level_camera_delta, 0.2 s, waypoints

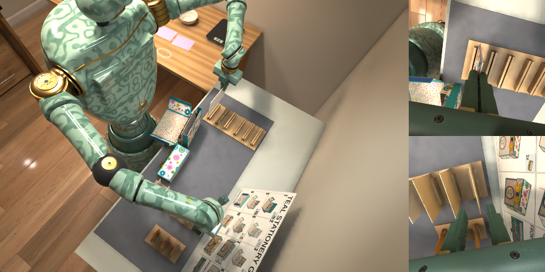R 50 915 126, -2 100 2, 83 3 -55, 28. L 145 877 695, -3 100 2, 83 3 -55, 1. Base. Camera 1875, 6 89 46, 100 -7 0

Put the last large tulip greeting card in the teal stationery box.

R500500500 L496411494500500500499 B500501500
